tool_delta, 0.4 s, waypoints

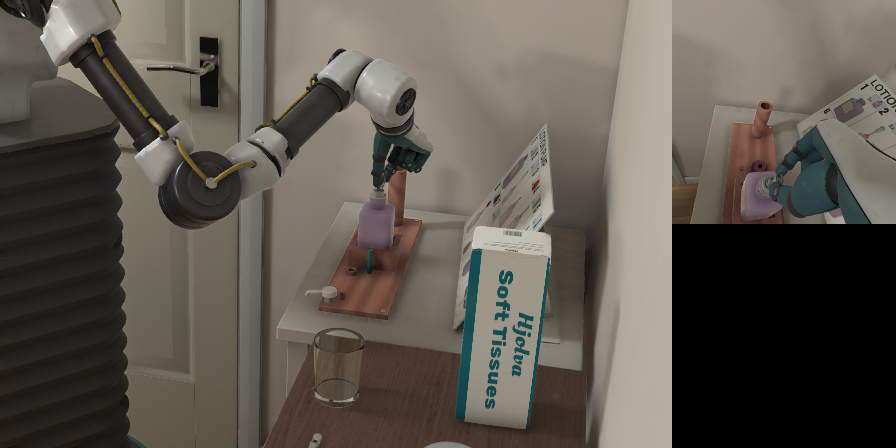R 103 663 1686, -23 96 18, 63 0 78, 1, tips 15 35 125, 16 58 126, 7 45 62, -10 43 56, -22 42 51. Base. Camera 823, 2 41 91, 100 -4 0

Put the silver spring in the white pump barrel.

R500500503499485500499t501510497i501490497m500500500r500500500l501499501 B500500500
